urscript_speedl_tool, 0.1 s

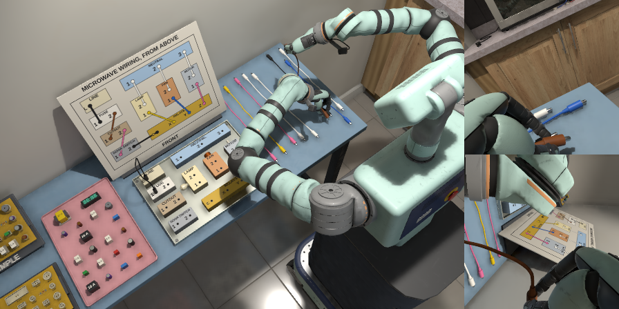R 114 1063 950, -41 70 58, -84 -4 -55, 1, tips 13 29 104, 13 49 106, 6 38 54. L 233 1247 822, 24 93 -27, -73 -1 -68, 0, tips 13 -31 104, 13 -51 105, 6 -37 55. Base. Camera 1289, -6 88 47, 100 6 0

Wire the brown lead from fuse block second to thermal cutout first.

speedl(in_tool([0.024, 0.015, 0.028, 0.00, 0.53, 0.36]), a=5) # right
rq_move(254) # right
set_thumb([0.000, 0.000, 0.000]) # right
set_index([0.000, 0.000, 0.000]) # right
set_middle([0.000, 0.000, 0.000]) # right
speedl(in_tool([-0.032, 0.039, -0.057, 0.00, -0.39, -0.23]), a=5) # left
rq_move(255) # left
set_thumb([0.000, 0.000, 0.000]) # left
set_index([0.000, 0.000, 0.000]) # left
set_middle([0.000, 0.000, 0.000]) # left
set_base([0.000, 0.000, 0.00])
